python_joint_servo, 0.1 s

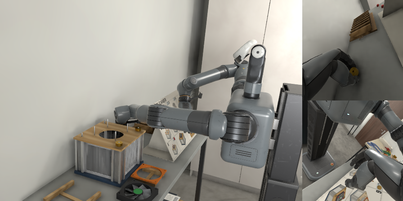R joints 87 107 -85 142 138 -62 -71, 336 -196 135, 0 0 -100, -34 94 0, 44, tips 17 16 123, 26 77 124, 6 77 124, -13 40 66. L joints 87 13 -91 52 108 -38 -16, 668 -143 18, 0 0 -100, -43 90 0, 28, tips 17 -24 124, 25 -68 125, 6 -69 124, -13 -40 67. Torso joints 629. Base. Camera 61 1182 697, 32 -90 -29, -94 -35 6
right.servo_j([1.527, 1.875, -1.477, 2.483, 2.415, -1.081, -1.242])
right.gripper.move(0.044)
right.move_thumb(0.017, 0.016, 0.123)
right.move_index(0.026, 0.077, 0.124)
right.move_middle(0.006, 0.077, 0.124)
right.move_ring(-0.013, 0.040, 0.066)
left.servo_j([1.527, 0.224, -1.583, 0.903, 1.886, -0.659, -0.273])
left.gripper.move(0.028)
left.move_thumb(0.017, -0.024, 0.124)
left.move_index(0.025, -0.068, 0.125)
left.move_middle(0.006, -0.069, 0.124)
left.move_ring(-0.013, -0.040, 0.067)
torso.move(0.629)
base.move(0.000, 0.000, 0.000)

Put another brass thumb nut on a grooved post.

right.gripper.move(0.045)
right.move_thumb(0.016, 0.016, 0.123)
left.gripper.move(0.020)
left.move_thumb(0.017, -0.029, 0.124)
left.move_index(0.026, -0.064, 0.125)
left.move_middle(0.006, -0.065, 0.124)
